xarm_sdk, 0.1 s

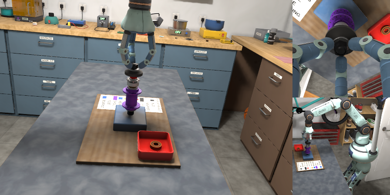R 562 94 1067, -1 -1 -100, 35 -93 0, 24, tips 0 -20 146, 17 10 146, -17 10 146. Base. Camera 606 -622 1271, 0 92 -40, 99 4 9
arm.set_servo_cartesian([561.9, 94.3, 1066.8, 179.8, 0.7, 20.8])
arm.set_gripper_position(145)
arm.move_thumb(0.0, -20.2, 146.1)
arm.move_index(17.4, 10.1, 146.2)
arm.move_middle(-17.3, 10.0, 146.3)
base.move(0.0, 0.0, 0.0)

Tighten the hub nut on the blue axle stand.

arm.set_servo_cartesian([561.7, 94.2, 1066.6, 180.0, 0.7, 49.8])
arm.set_gripper_position(157)
arm.move_thumb(0.0, -20.6, 146.1)
arm.move_index(18.4, 10.8, 146.2)
arm.move_middle(-18.8, 10.7, 146.3)
